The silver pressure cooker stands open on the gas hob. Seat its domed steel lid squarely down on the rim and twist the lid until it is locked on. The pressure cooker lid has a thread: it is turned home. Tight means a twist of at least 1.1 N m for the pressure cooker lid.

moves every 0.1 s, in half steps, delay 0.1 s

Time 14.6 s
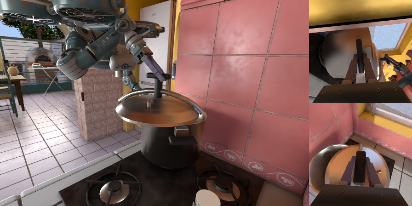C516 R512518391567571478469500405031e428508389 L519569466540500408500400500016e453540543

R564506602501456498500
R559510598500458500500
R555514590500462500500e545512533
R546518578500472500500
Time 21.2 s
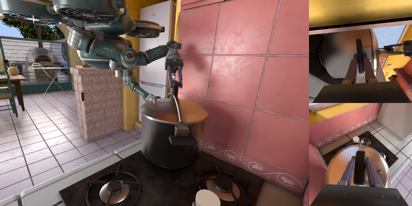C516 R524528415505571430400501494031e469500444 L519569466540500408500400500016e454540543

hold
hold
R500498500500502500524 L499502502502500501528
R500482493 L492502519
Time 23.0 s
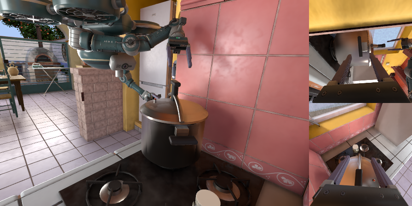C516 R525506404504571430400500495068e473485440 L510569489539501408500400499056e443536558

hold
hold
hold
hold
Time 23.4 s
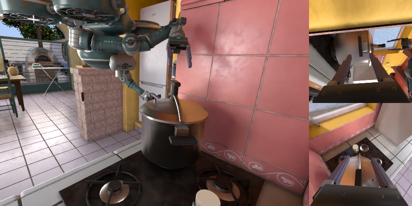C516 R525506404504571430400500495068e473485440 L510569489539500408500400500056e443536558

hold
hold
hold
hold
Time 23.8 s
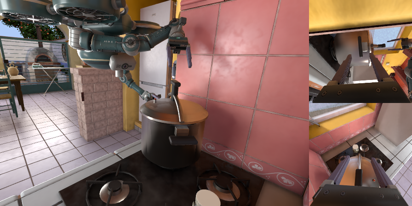C516 R525506404504571430400500495068e473485440 L510569489539501408500400500056e443536558

done
